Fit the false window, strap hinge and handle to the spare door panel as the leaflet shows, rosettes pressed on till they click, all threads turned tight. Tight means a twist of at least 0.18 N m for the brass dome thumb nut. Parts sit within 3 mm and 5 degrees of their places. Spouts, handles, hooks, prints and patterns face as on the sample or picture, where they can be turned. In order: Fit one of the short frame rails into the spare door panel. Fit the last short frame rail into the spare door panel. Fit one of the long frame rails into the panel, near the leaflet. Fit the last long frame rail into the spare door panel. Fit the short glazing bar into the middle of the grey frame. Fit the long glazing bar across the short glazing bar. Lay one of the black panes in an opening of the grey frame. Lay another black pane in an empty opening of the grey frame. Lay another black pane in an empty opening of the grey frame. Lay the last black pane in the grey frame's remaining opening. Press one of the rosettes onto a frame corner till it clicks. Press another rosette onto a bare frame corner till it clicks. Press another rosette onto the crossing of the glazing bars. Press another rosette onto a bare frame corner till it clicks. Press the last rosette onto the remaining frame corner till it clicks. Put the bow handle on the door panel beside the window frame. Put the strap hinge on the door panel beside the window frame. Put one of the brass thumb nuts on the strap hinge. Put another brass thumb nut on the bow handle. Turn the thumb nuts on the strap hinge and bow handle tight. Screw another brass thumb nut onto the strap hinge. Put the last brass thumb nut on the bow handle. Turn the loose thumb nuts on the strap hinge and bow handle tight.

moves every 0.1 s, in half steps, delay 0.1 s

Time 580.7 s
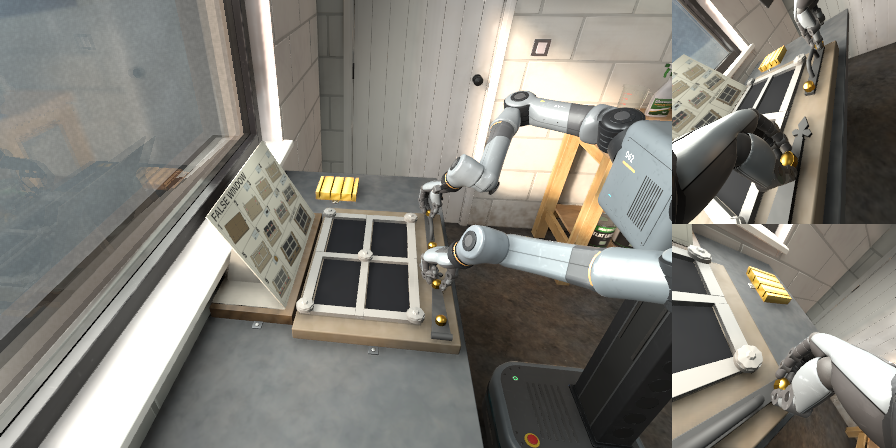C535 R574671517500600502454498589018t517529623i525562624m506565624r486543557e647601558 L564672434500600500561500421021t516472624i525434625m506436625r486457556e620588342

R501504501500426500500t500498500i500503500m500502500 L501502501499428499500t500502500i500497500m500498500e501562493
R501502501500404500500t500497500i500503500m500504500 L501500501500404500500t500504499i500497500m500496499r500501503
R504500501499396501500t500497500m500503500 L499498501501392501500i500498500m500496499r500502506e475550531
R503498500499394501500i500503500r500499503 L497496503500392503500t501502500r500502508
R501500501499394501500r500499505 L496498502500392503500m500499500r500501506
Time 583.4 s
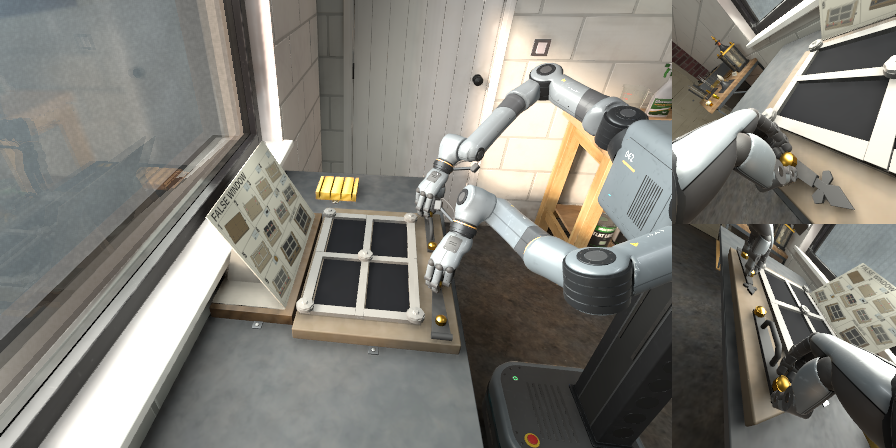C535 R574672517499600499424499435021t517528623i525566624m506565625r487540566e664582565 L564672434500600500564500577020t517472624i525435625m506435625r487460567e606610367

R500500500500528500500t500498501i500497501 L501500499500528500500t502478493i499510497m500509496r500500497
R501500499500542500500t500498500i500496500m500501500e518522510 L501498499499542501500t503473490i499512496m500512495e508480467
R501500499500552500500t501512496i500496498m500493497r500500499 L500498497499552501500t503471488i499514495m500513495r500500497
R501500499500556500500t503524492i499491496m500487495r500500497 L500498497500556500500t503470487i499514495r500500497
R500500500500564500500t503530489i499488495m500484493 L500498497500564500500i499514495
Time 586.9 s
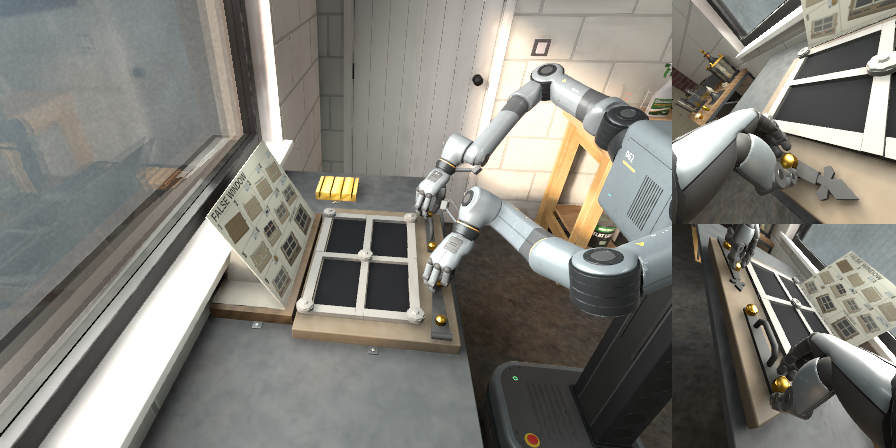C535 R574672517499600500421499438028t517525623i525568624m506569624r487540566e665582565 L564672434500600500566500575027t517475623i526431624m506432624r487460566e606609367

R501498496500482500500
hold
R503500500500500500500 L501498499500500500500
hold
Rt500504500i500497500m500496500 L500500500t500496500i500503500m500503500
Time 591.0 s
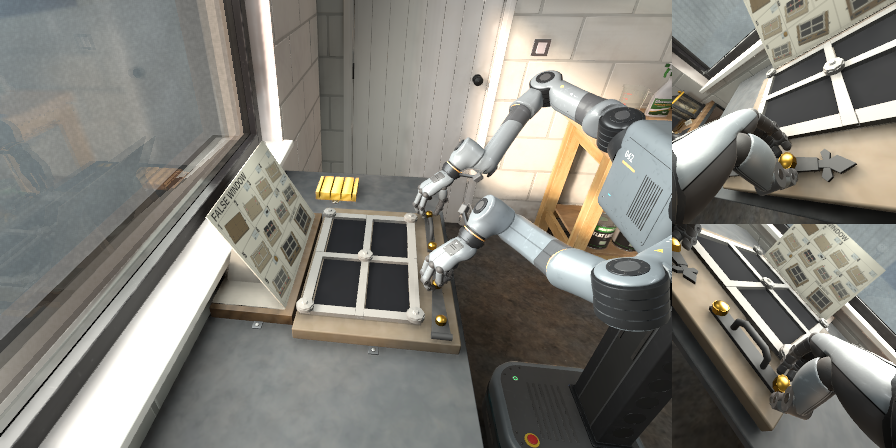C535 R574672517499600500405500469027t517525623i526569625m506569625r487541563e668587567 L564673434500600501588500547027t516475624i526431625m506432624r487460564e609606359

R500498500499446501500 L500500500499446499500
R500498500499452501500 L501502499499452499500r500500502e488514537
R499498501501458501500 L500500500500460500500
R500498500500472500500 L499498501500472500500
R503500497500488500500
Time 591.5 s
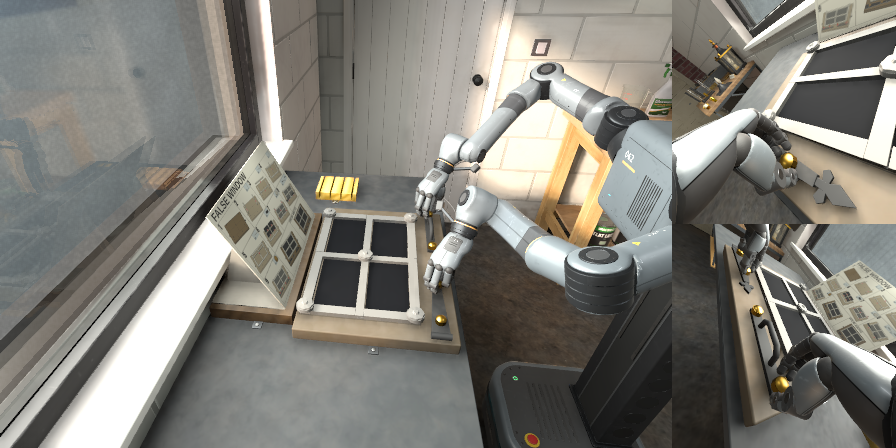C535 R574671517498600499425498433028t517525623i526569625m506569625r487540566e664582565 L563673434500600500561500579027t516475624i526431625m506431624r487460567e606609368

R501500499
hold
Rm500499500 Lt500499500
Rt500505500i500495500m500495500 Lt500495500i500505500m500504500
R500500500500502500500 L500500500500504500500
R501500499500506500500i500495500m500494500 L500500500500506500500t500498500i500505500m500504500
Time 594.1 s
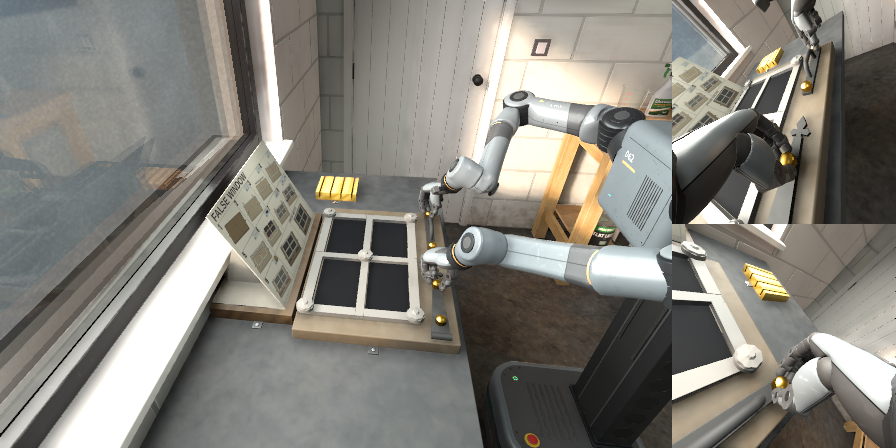C535 R574671517500600502462498592016t518531623i525563624m506563624r486543556e645601556 L564673434500600500554500416017t517470623i525436625m506438624r486457556e619586343

Rt502523491m500489495 Lt501487496
Rt502524491i499488496m500488495 L501498501
Rt503525490i499487496 Lm500503498
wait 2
R503498503500498500500t501515495i499492497m500492497 L501498501500498500500t501492498i500505498m500502499
R503500503500494500500t500503499i500499499m500499499 L501498501500494500500t500499500i500501500m500501500
R501500501499478499500t500499500i500501500m500501500 L501498501500480500500t500501500i500499500m500499500
R503498500499460499500t500499500i500502500m500502500 L503498503500462500500t500501500i500498500m500498500
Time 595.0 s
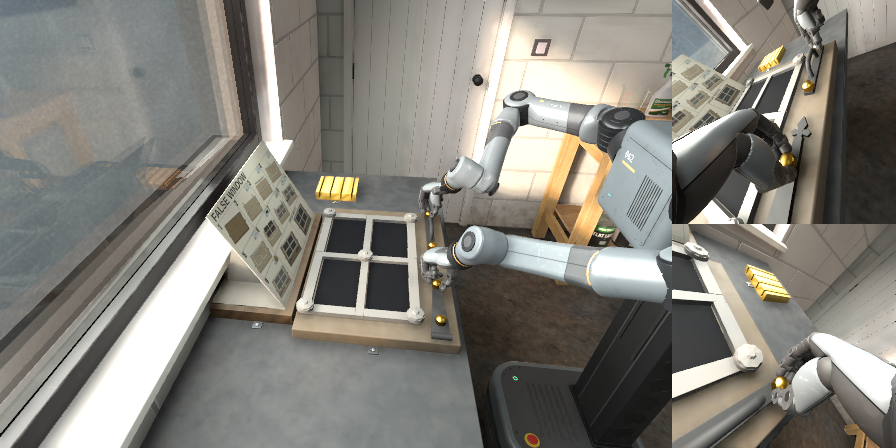C535 R574671517500600502455499589018t518529623i525564624m506564624r486543556e646600557 L564673434500600500560500420020t516472624i525435625m506437624r486457556e619588343

R503500500500432500500t500499500i500502500m500502500 L504500501499434499500t500501500i500498500m500498500
R503500500499406501500t500498500i500502500m500502500e569468537 L501500501500408500500t501502500i500497500m500498500
R504500501499396501500t499498500i500502500m500502500 L500500500501396501500t501503500i500496500m500497500
R504500501499394501500t499498500 L499500501501394501500i500497500
R503500500497394500500i500501500 L499500501500394500500r500501503
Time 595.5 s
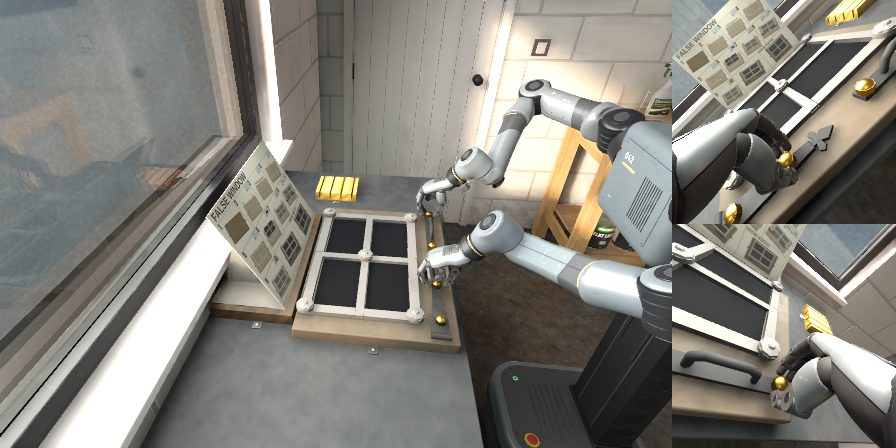C535 R574672517499600502404499527024t518527623i525567624m506567624r486543556e663593566 L564672434500600501599500490027t517475624i526431625m506432624r486457556e615600347

R500500500497396500500e542462510 L500502500499398499500r500502506
R500498500499416501500 L500502500499418499500r500503507e464518570
R500496500499436501500 L500500500497438500500r500501506
R500498500499446501500r500500501 L503500500497446500500m500499501r500500505e479506551
R500500500499450501500m500501500r500499503 L503502500499448499500
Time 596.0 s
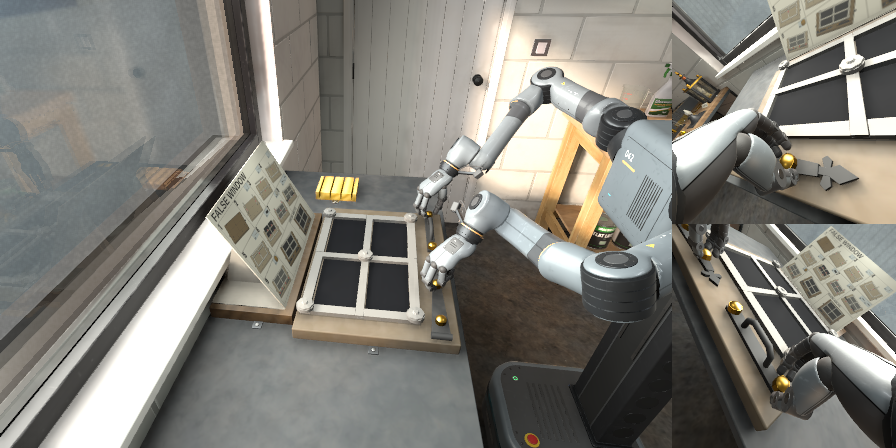C535 R574672517499600500411499455025t517526623i525568624m506568624r486543557e667585567 L564672434500600500580500560028t517476624i526430625m506432624r487460565e607606363

R500500500500454500500 L500500500499454499500
R499498501500462500500t500499500r500499505 L500500500500464500500i500501500
R500498497500478500500i500501500r500499505 L500500500500480500500
Rr500499505
Rr500499504
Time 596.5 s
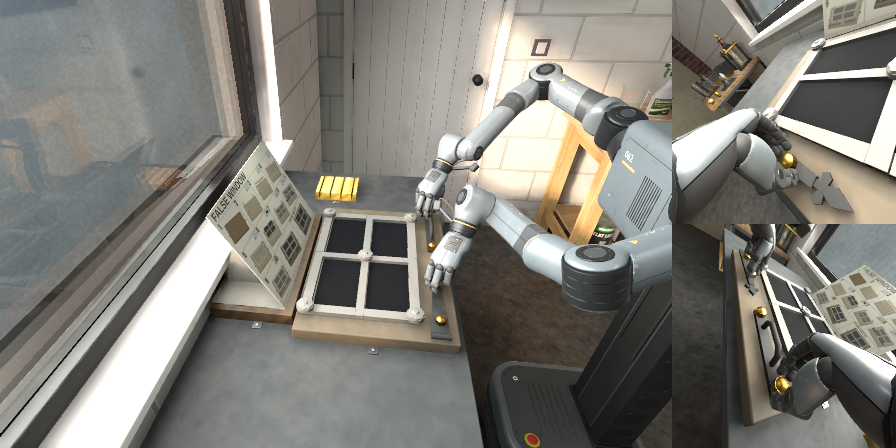C535 R574672517499600500427499432027t517525623i525568624m506569624r487541563e664582565 L564672434500600500561500580028t517476624i525431625m506431625r487460566e605609369

hold
Rt500501500i500499500m500498500r500500502 Lt500497500i500504500m500504500
R500500500500502500500t500504500i500497500m500496500e497492497 L500500500500502500500t500495500i499506500m500506500
R500500500500504500500m500496500 L500500500500504500500t500495500i499506500m500506500
R500498500500506500500i500496500m500495500 L501500499500506500500t500495500m500505500
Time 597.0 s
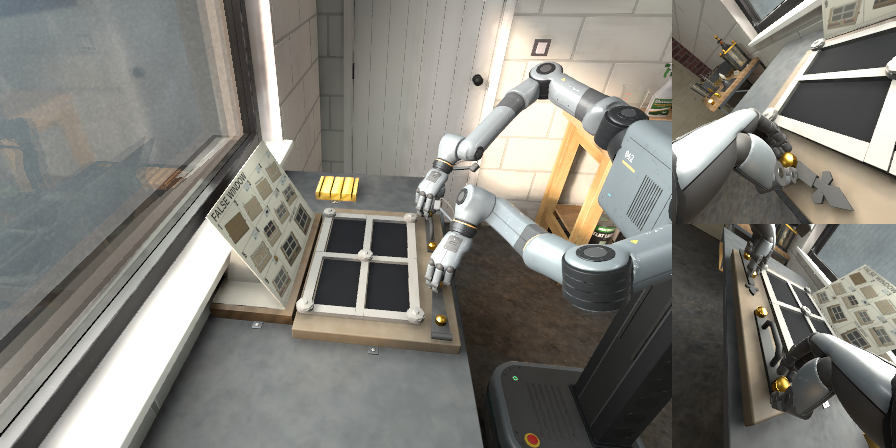C535 R574672517499600500426499433022t517527623i525566624m506565624r487540566e663581565 L564672434500600500562500579020t517472624i525436625m506436625r487460566e605609368

R501500501500510500500t500498500i500497500 L501500499500510500500t500496499i500504499m500503499
R501500501500520500500i500496500m500501500 L500500500500520500500t501485496i499509497m500507497r500500498
R501500501500530500500t500505499i500499500m500497499 L500500500500530500500t502476491i499513495m500511494r500500497
R501500499500540500500t501518495i499493498m500491496r500500498e518526510 L503500500500542500500t502478492i499512496m500510495
R501500499500550500500t503529490i499488496m500485494r500500497 L501500499500552500500t502479493m500510496r500500497
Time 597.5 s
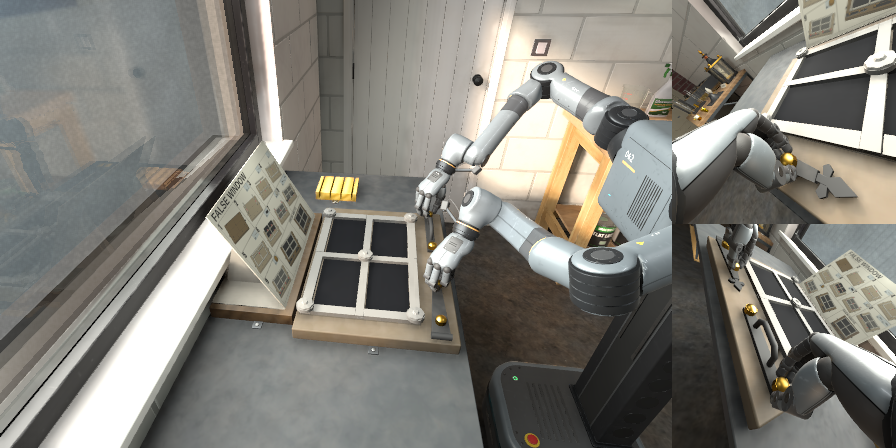C535 R574672517499600500412499452018t517529623i525563624m506564625r487540566e666583566 L564673434500600500579500562016t517470623i525437625m506438624r487460564e607607363

R501500501500556500500t504530488i499487495m500484493e518546513 L501498499500556500500t502478493i499513496r500500497e515476457
R500500500500566500500i499486495m500482493r500500497 L501498499500564500500m500511496
R500500500500586500500m500482492r500500497 L500500500500582500500t502479493r500500497
R499500501500600500500 L500500500500598500500t501481494i499512497m500510496e539466433
R499500501500604500500t502526490m500483493r500500497 L501500499500606500500t501482494i499510497m500509496r500499497
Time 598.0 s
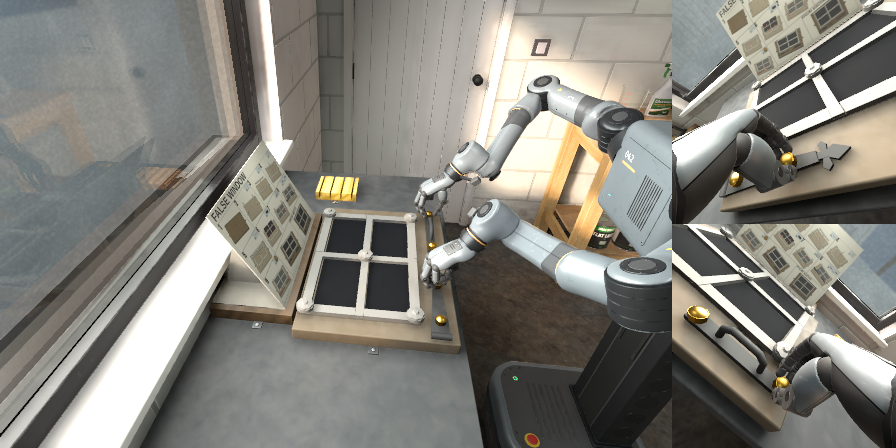C535 R574672517499600501402499522015t518532622i525562624m506564625r487540561e664594567 L564673434500600499600500496016t517470623i525437625m506438625r487460560e614600349

R499500501501606499500t502524491i499488496m500484493 L501500499500606500500t501483495m500508497
R500500503501602499500t502522492i499489496m500485493r500501497 L503500500501602499500t501485496i499509497m500507497r500499498e525456472
R503500503501592499500t501520493i499491497m500487494 L503500500501592499500t501487496r500499499
R503500503501568499500t501519494m500487495r500501498e449512467 L501500499501568499500i499508497m500507497r500499499e498450509
R504500501501542499500t501518494i499492497m500488495r500501498 L501498499500542500500r500499499
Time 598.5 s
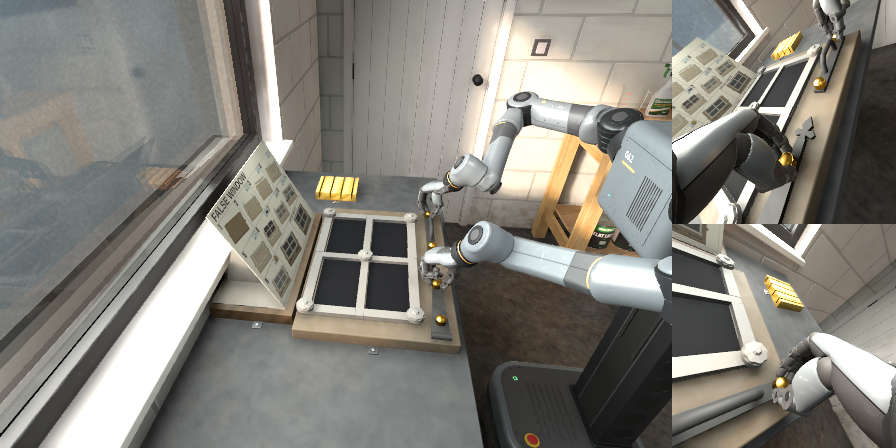C535 R574671517500600501454499589016t517531623i525562624m506564625r487541558e647603558 L564673434500600500560500420017t517471623i525437625m506437625r487458557e619588343

R504500501501518499500 L503498500500518500500t501485496i499509498
Rt501519494r500501499 Lt502482494i499510497m500509496
Rt501521493i499490497m500487494 Lt502480494i499511497
Rt501523492m500486494 Lt502481494
Rt501515495i499493498m500490496 Lt501488497i499507498m500506498
R506500503500496500500t500503499i500498499m500498499 L503498500500498500500t500497500i500502500m500501500
R506500503500490500500t500499500i500501500m500501500 L503500500500492500500t500501500i500499500m500499500
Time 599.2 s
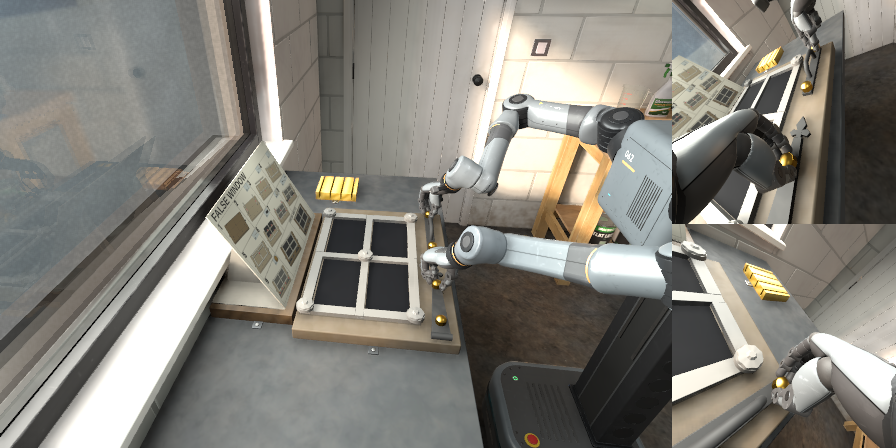C535 R574671517500600501462499592016t518531623i525563624m506564625r486543556e645603557 L564673434500600500554500416017t517471623i525437625m506437625r486457556e619586344

R506500503500476500500t500499500i500502500m500501500 L503500500500476500500t500501500i500498500m500499500
R504500501500456500500t499498500i500502500m500502500 L503500500500456500500t500502500i500498500m500498500
R503500503500428500500t499498500i500502500m500503500e551470533 L500500500499430501500t500502500i500497500m500498500e500540494
R503500503500406500500t499497500i500502500 L500500500499410501500t500503500i500496500m500497500
R503498500499396501500 L499498501501398501500i500497499m500497499e473536527
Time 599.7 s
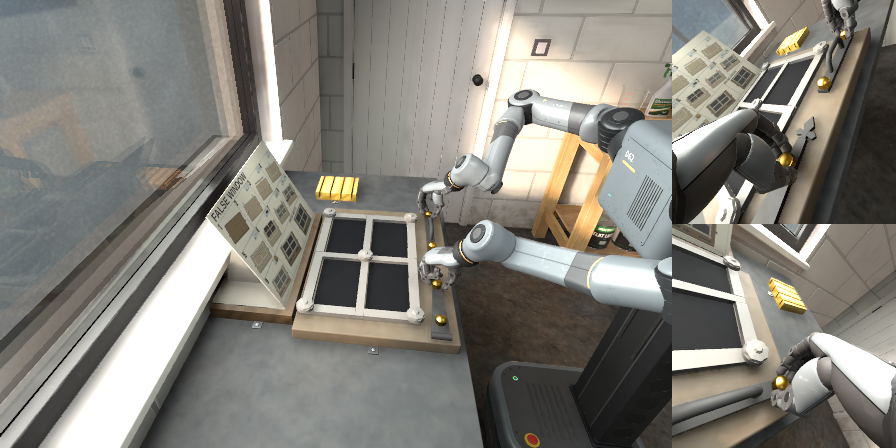C535 R574672517500600502427499568023t518527623i525566624m506567625r486543556e656598563 L564673434500600499584499446024t516474624i525433625m506434625r486457556e618595343

R503500500499394501500t500499500 L499498501501396501500r500500501
R503500500499392501500m500501500r500499503 L499500501500394500500i500498500r500501505e456530568
R501498501499396501500t500499500i500501500r500499505 L499502501500400500500i500499500r500503506
R501498501499414501500r500499505 L500500503500418500500r500502507
R501498501499434501500r500499505e501466496 L501502501499436499500r500501505e475514552
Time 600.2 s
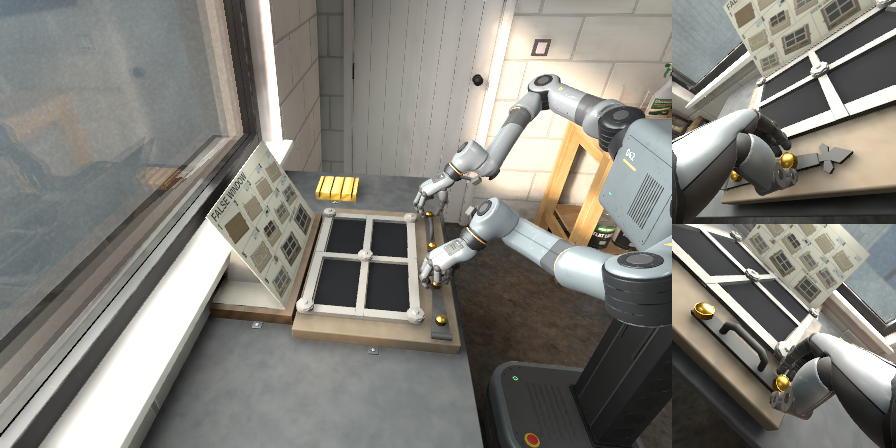C535 R574672517500600501402500480026t517526623i525568624m506569625r487542560e668589568 L564672434500600501593500538028t516475624i526430625m506431624r487459561e609603358

R499496501499442501500r500499504 L500500500499444499500r500500504
R497496503500448503500i500501500r500499504 L500498500499448499500
R500498500500456503500 L500500500499456499500
R501498499499468501500r500500502 L501502501500468500500
R501498499499484499500 L501500501500486500500
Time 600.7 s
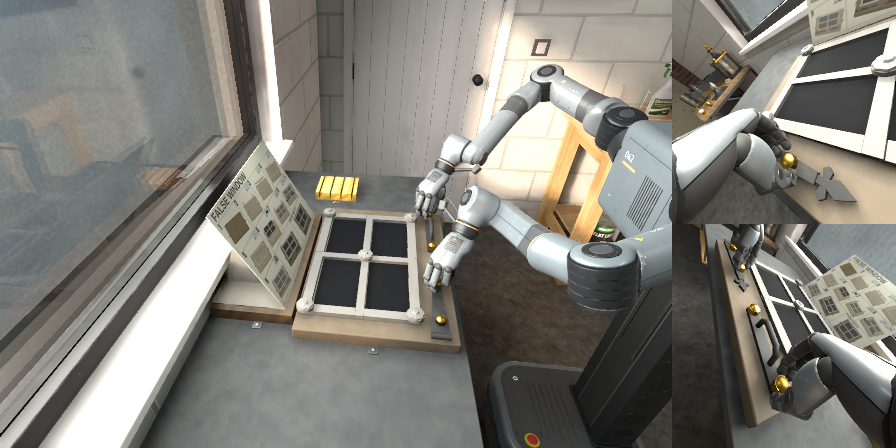C535 R574672517498600500423499436027t517525623i526569624m506569625r487540566e665584566 L564672434500600500564500577028t516475624i526430625m506431624r487460566e605607368

hold
L501498499500500500500
hold
L500500500
hold
hold
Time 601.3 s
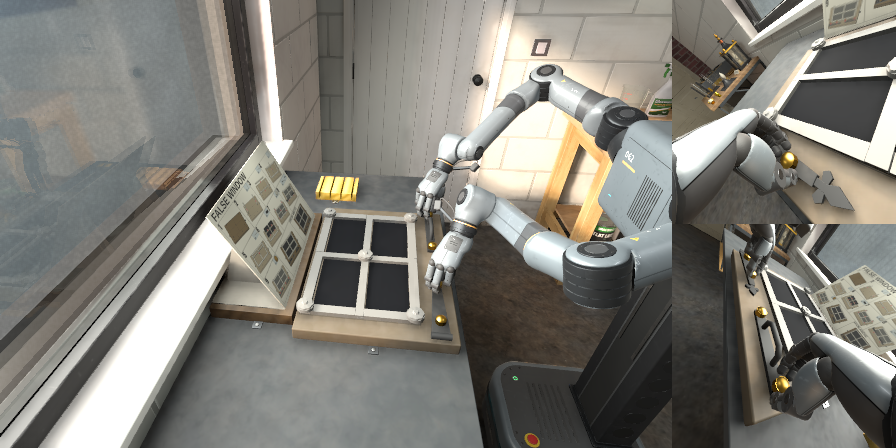C535 R574672517499600500426499432027t517525623i526569624m506569625r487541566e664584566 L564672434500600500561500579028t516475624i526430625m506431624r487460566e605607369

L499502499
hold
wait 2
Rt500503501i500497501m500495500 L500500500500502500500t501495500i500504500m500504500
R500500500500504500500m500494500 L500500500500504500500i500505500
R500500500500506500500t500504500i500495500 L500498500500506500500m500504500
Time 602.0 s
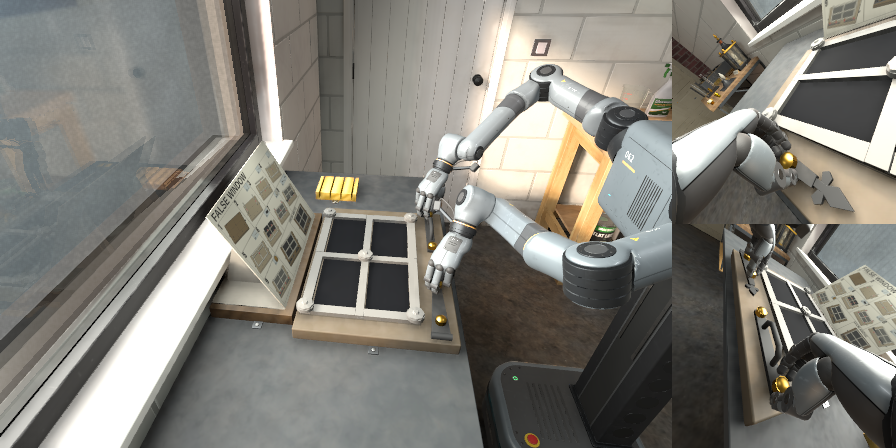C535 R574672517499600500426499433025t517526624i525568625m506567625r487541566e665584566 L564673434500600500562500579024t517473624i525432625m506433624r487460566e605607368

R500500500500510500500t500505500i499494500m500496500 L500498500500510500500t500501500i500505500m500504500
R500500500500520500500t500509498i500494499m500495498r500500499 L500500500500518500500t500494498i500503499m500502499
R500500500500530500500t501516495i499492497m500492496r500500497 L501500499500528500500t502481494i499508497m500507497r500500498
R501500499500542500500t502520493i499491496m500491495 L500500500500542500500t503471489i499512495m500510495r500500497e508478470
R501500499500552500500t502516495i499493498m500492497r500500497 L500498500500554500500t503472489i499513495m500511495
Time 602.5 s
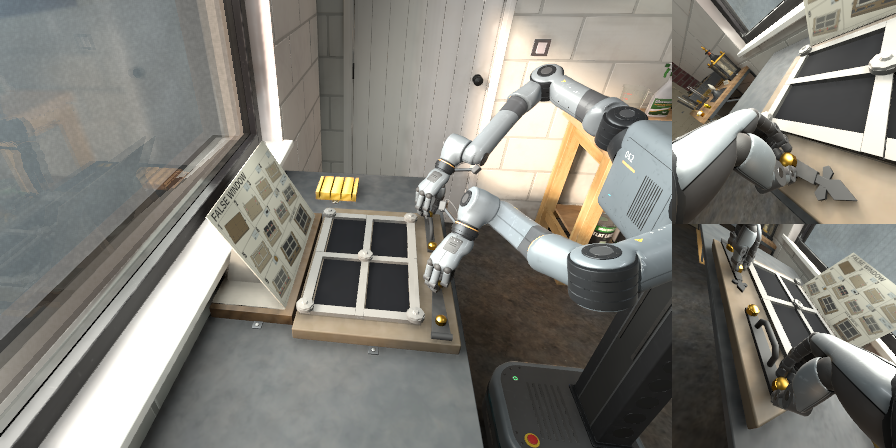C535 R574672517499600500414499449018t516529623i525564625m506563625r487541564e667585567 L564673434501600500575500566017t517470623i525436624m506437623r487460565e606605364

R501498499500556500500t503516495i499492498m500491497r500500497 L500498497500558500500t503470488i499514495m500512495r500500497
R500498500500568500500t503522492i499488496m500488495 L499498499501566501500t503473489i499513496m500511495r500500497
R499500499500588500500t504524491i499487495m500486494r500500497 L499498499501586501500t503472489e533474436
R499500499500600500500t503523492m500487494 L499498499500600500500t504471488i499514496m500512495r500500497
R500498500501606499500i499488496r500501497 L499498499500606500500t504472489
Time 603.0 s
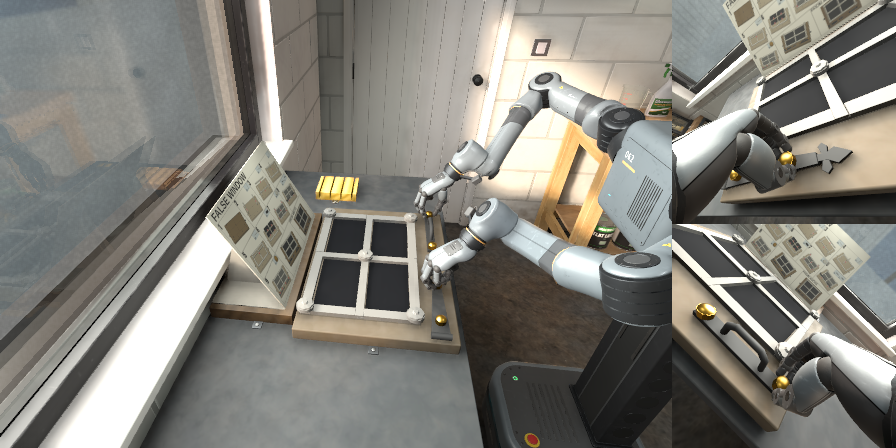C535 R574672517499600500401499514017t517531623i525564624m506564625r487541560e664593567 L564673434500600500600500503016t517469623i525436624m506437623r487460561e614598349

R499498501501604499500e426526469 L500498497500604500500t503473489i499513495m500511495r500499497e537462453
R499500501501602499500 L501500499500602500500t503475491i499512496m500510496
R500498503501592499500t503521492i499489496m500489495r500501498 L500500500500592500500t502477492i499511496e507440498
R501498501503566497500 L500498500503566500500t503478492m500509496r500499499
R501498501501538499500 L500498500503538500500
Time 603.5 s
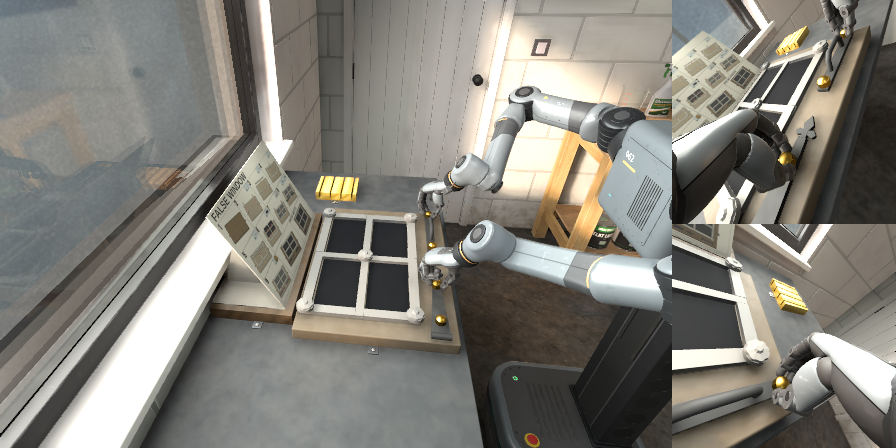C535 R574672517500600501451499587017t517530623i525564624m506563624r487542557e646600557 L564673434500600499563500422016t517469623i525436624m506437623r487459558e619586344

R504498501500516500500 L500498500500516500500r500499499
Rt504524491i499488496m500488495
R503498500501500499500t504525491i499487496 Lt502479492r500499499
Rm500488495 Lt501484495i499509497m500506497
hold
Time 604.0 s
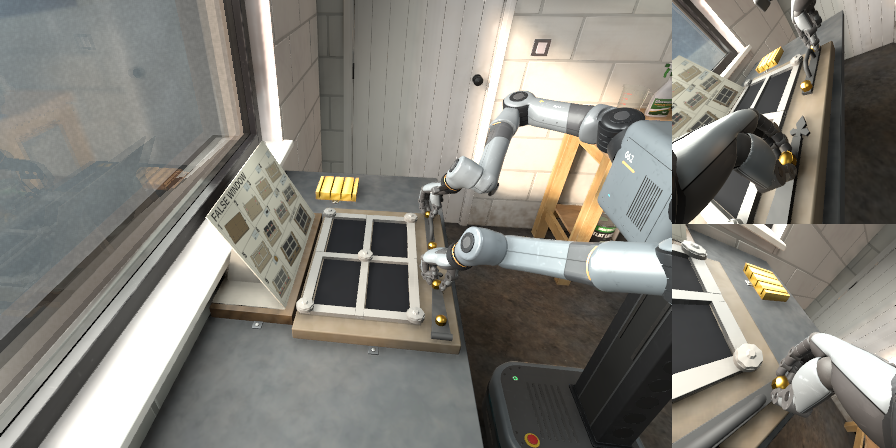C535 R574672517500600502462499592017t518530623i525564624m506563624r486542556e644601556 L564673434500600500554500416016t517469623i525436624m506437623r486457556e618584345

Rt501516495i499492498m500493497 Lt500490498i500505499m500504499
R501498501500496500500t500503500i500498500m500499500 L500498503500498500500t500498500i500501500m500501500
R501498501500488500500t500499500i500501500m500501500e506486505 L501498501500490500500t500500499i500499500m500499500
R501498501500474500500t500499500i500501500m500502500 L500500500500476500500t500500499i500498500m500498500
R503498500499454499500t500499499i500502499m500502499 L500500500500454500500t500501499i500498500m500498500
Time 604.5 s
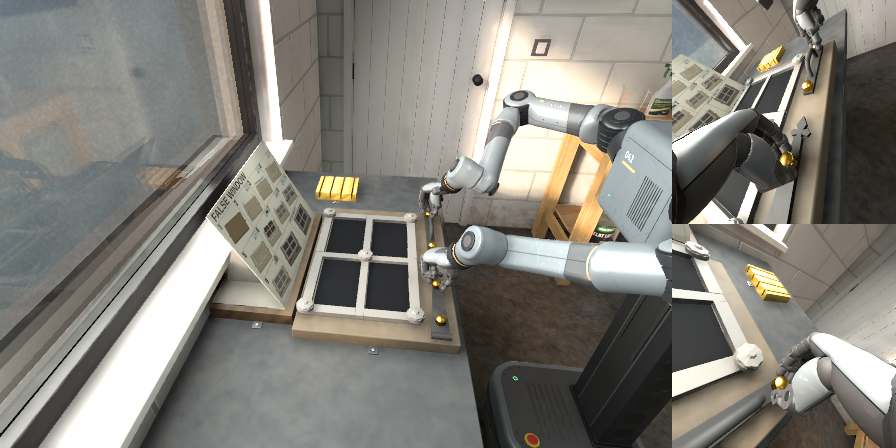C535 R574672517500600502456498590020t518528624i525566625m506564625r486542556e646599557 L564673434500600500559500419019t517471623i525435624m506436624r486457556e619587344

R503500500497428500500t500498500i500502500m500503500 L501500501500426500500t501502500i500497500m500497500e498540493
R503500500499406501500i500503500 L501500501500408500500m500498500
R503500500499396501500t500498500i500502500m500502500 L500498503501398501500i500499500
R501502501499394501500t499498500m500502500r500499503 L500500503501394501500i500501500e460532550
R501502501499394501500m500502500r500499505 L499502501500394500500t500502500i500501500m500499500r500502504
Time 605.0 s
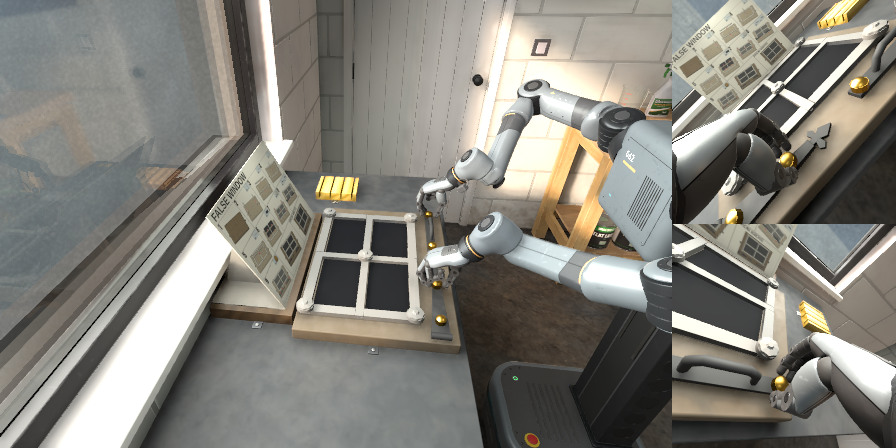C535 R574672517500600502405499532026t518526623i526569624m506567624r486542556e663593566 L564673434500600501599500484024t518473623i525432624m506433624r486457556e614597348

R500500500499402501500r500499505e537464509 L497500500497402500500t499502500i500499500r500503506
R500498500497420500500r500499506 L501502499497422500500i500499500r500502506
R500496500497440500500r500499505 L503500500499440499500m500499500r500501505e479514548
R499498499499448501500r500499504 L503502500499446499500m500499501r500500504
R499498501500450503500 L500500500499450499500t500500501m500499501r500500504
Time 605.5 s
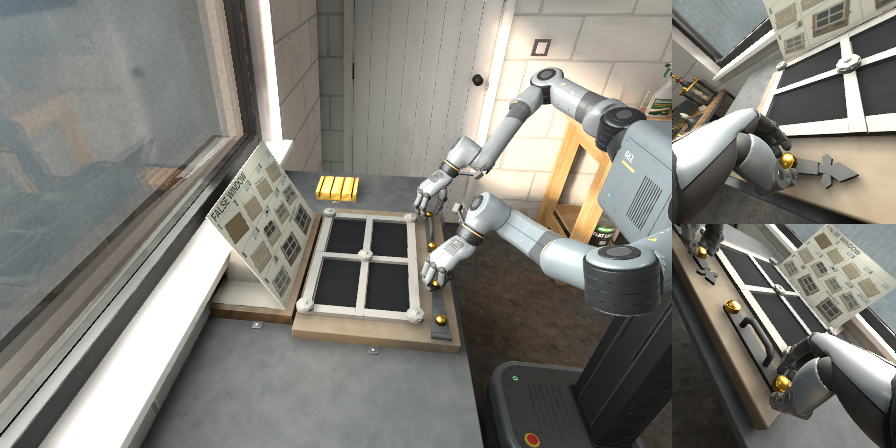C535 R575672517499600500409500458027t517525623i526569624m506569624r487540565e667584567 L564672434500600500582500558027t517475623i525431624m506432624r487460563e606603364

R499500501500456500500r500500501 L500500500499456499500
R500500500500466500500e480486490 L500500500500468500500
R500498497500480500500r500500501 L500502500500482500500
R503498497 L501500499
hold
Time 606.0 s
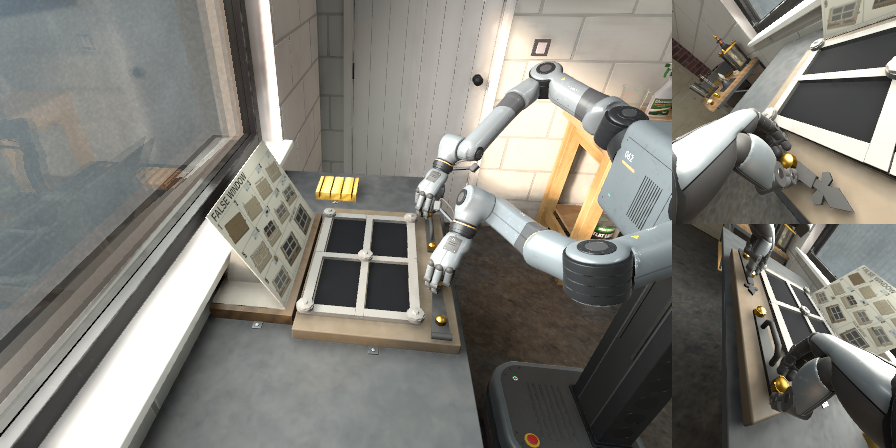C535 R574672517498600500427499432028t517525623i526569624m506569624r487540567e663581565 L563673434500600500560500580027t517475624i525431624m506431625r487460566e605606369

hold
hold
R499500501500502500500m500499500 L500500500500502500500t500498500m500501500
R500500500500504500500t500504500i500497500m500496500 L500500500500504500500t500494500i500504500m500505500
R501500499500506500500 L500500500500508500500m500505500
